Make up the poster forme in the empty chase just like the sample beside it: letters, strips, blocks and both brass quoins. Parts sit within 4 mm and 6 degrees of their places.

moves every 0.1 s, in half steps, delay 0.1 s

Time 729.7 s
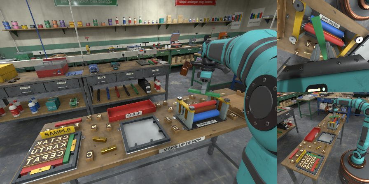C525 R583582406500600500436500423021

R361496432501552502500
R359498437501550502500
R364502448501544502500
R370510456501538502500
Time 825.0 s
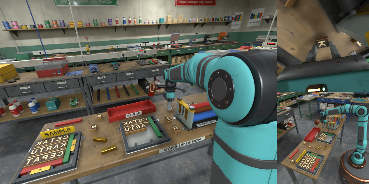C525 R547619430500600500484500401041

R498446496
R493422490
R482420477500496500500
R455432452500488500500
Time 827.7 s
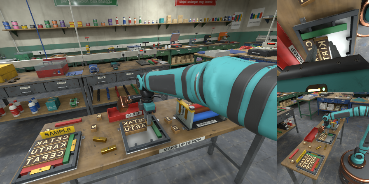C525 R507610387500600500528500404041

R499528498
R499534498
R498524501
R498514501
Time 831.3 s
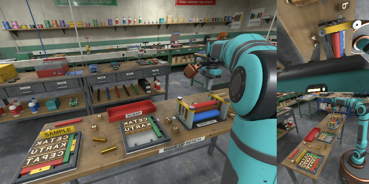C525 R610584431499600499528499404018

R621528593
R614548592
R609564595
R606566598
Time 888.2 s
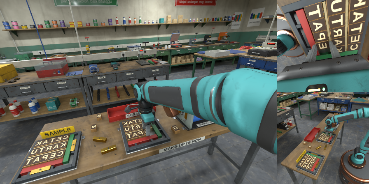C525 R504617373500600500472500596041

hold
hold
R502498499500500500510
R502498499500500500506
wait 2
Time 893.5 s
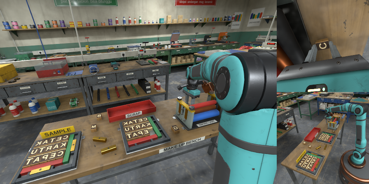C525 R583619436500600500466500594041

R499498498500502500492
hold
hold
R499498498502500499500
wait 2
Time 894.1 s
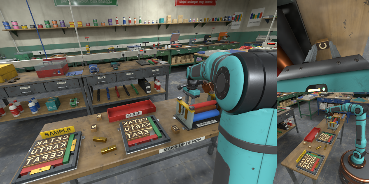C525 R583619436500600500467500594041

R499474498
R497448497
R492414491
R480396480
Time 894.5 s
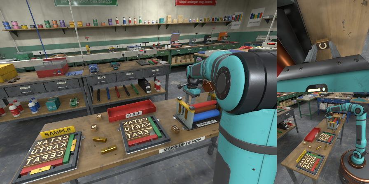C525 R583614436500600500467500594041

R460384463
R438382446
R425384437
R423390433500502500500
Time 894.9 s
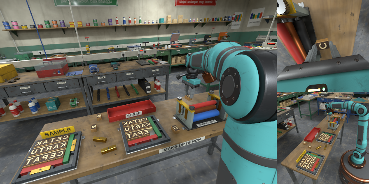C525 R575594429500600501467499594041

R423416433
R420444430498502501500
R407474421498502501500
R396492410
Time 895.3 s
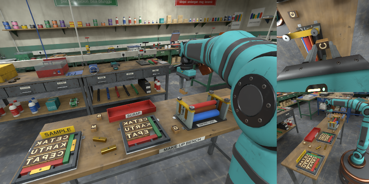C525 R561580417501600500468500595041

R391516405501502502500
R396540410501502502500
R400562415
R401576417498502501500
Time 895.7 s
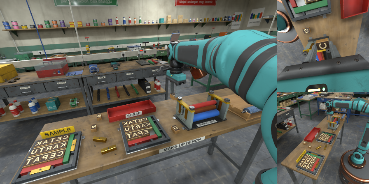C525 R542584400501600501470499595041

R402582414498502501500
R402584414
R406580419501502502500
R414574426
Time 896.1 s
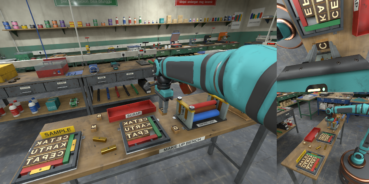C525 R524598385501600500471500596041

R434562444
R457548462
R479528481
hold
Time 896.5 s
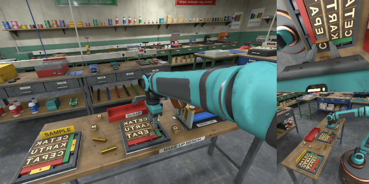C525 R513609376500600501471500596041

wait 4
R502498499
hold
R502500499
hold
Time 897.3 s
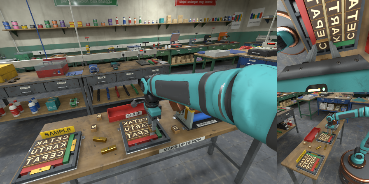C525 R512610375500600500471500596041

hold
hold
R501512497
R499526498
R499532498
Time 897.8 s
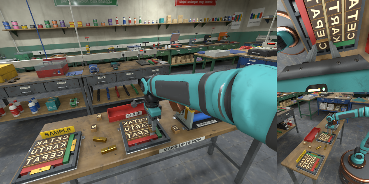C525 R512612375500600500471500596041

R499526498
R499514498
R497506499
hold
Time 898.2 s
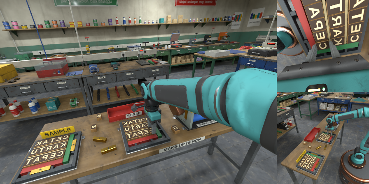C525 R512617375500600500471500596041

hold
hold
R501498497500500500510
R501498497500500500506
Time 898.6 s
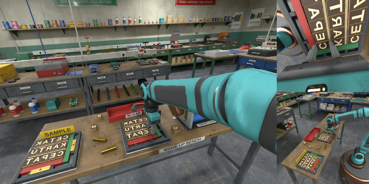C525 R512617376500600500471500596043

hold
hold
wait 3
R493480494
R480462489
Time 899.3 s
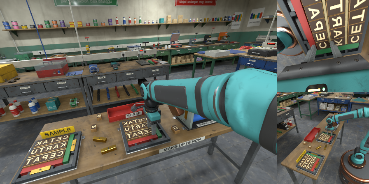C525 R511616375500600500471500596047

R448452475
R413456461500498500500
R383468446500496500500
R367476440500494500481
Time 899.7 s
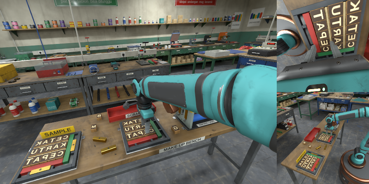C525 R498608369501600501470500596047

R359490437498492501500
R358502435499492503500
R364518437499494503500
R377524442499494503500
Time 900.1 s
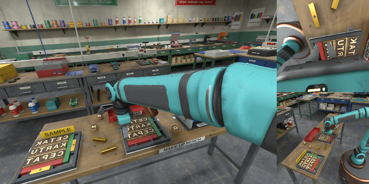C525 R473608358501600501466499594028

R407530455
R438530472
R471522484
R489510494
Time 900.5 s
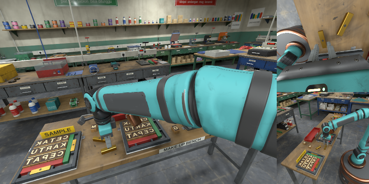C525 R459614352501600500465500594028

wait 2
R502498499
R502500499
R502516499500498500500
R503532501500496500500
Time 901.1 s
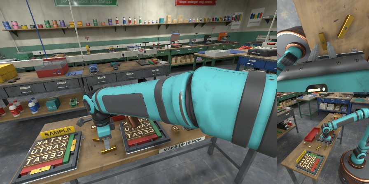C525 R459614352500600500465500594028

R503536501
R504526500
R502512499
hold
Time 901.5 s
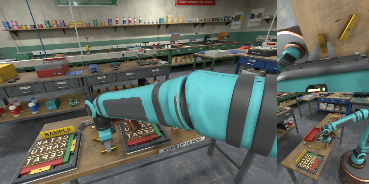C525 R459620352500600500463500593028

hold
R502498499500500500482
hold
hold
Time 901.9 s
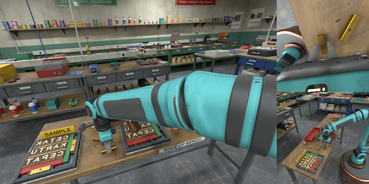C525 R459620352500600500463500593018

hold
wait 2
R501474497
R504450498
R513428501
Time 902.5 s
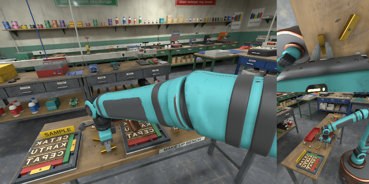C525 R459617352500600500463500593018

R533426505
R570438511491504500500
R607454517480506498500
R636474522470508496500
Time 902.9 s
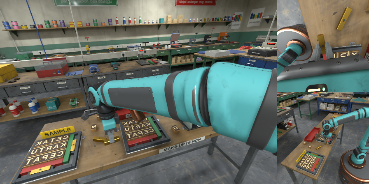C525 R470606354500600495465505593018

R646488524470510496500
R638506521470508496500
R620518516470506496500
R584530507467502495500
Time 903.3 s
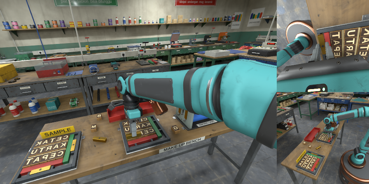C525 R494606358501597475469524592018

R549534503470500496500
R522526499479500496500
hold
hold
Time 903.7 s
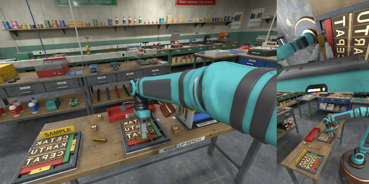C525 R501611359503592462471538588018

hold
hold
R499508498
R499516498
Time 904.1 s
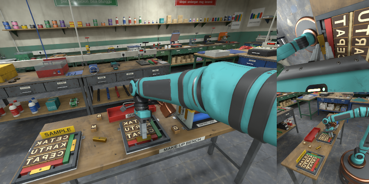C525 R501611358503592462471537588018

R500518500
R502512499
R504506500
R506500499502500499500
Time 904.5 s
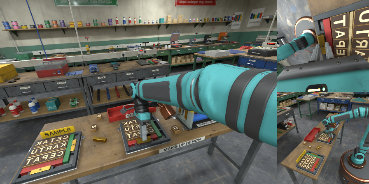C525 R501614358503592462471538588018

R504500500505500491500
R500502500506500484500
R497502503506500484500
R495500509506500493500
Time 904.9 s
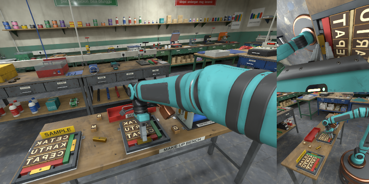C525 R501615359510593465473537589018

R497498508509500500500
R497498503513500505500
R499498498525500507500
R500500496535500511500
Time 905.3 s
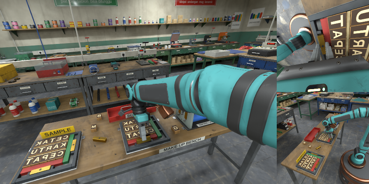C525 R500615360508596472473529592018

R502502495542500512500
R502506495540500513500
R502510495530500509500
R502512495519500505500
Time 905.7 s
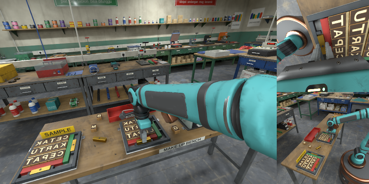C525 R501617359501600496472504596018

R503510497510500502500
hold
R501498497
hold
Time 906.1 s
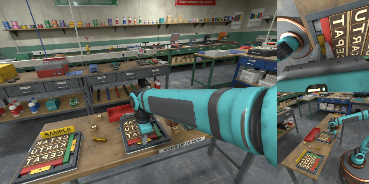C525 R501618359500600500472500596018

hold
R501498497500500500510
R501498497500500500506
hold
hold
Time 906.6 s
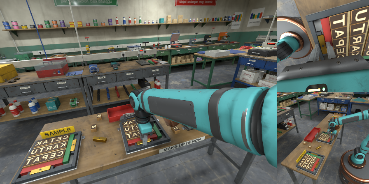C525 R501618359500600500472500596024

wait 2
R500478500
R496458500
R477446503500502500500
R455450506500506500500
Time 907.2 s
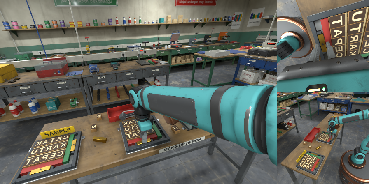C525 R500613359500600500472500596024

R419460513500516500500
R390468517500526500505
R367478521500534500500
R361490521500540500500
